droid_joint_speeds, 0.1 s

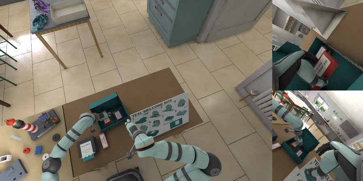R joints 101 103 -49 134 121 -89 78, 420 -243 1132, 13 3 -99, 97 20 14, 52, tips 13 7 104, 17 72 105, 3 72 105. L joints 91 20 -67 57 104 -60 -18, 626 -87 863, 20 4 -98, -16 99 0, 50, tips 13 -8 104, 18 -71 105, 3 -71 106. Torso joints 180. Base. Camera 263 -248 1878, 44 -11 -89, -32 -95 -4

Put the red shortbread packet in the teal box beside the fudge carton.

[0.00, 0.00, 0.00, 0.00, 0.00, 0.00, 0.00, 0.35, 0.000, 0.000, 0.000, 0.000, 0.000, 0.000, 0.000, 0.000, 0.000, -0.11, -0.11, -0.23, -0.19, 0.03, 0.33, -0.26, 0.56, 0.000, 0.000, 0.000, 0.000, 0.000, 0.000, 0.000, 0.000, 0.000, 0.001, 0.000, 0.000, 0.00]
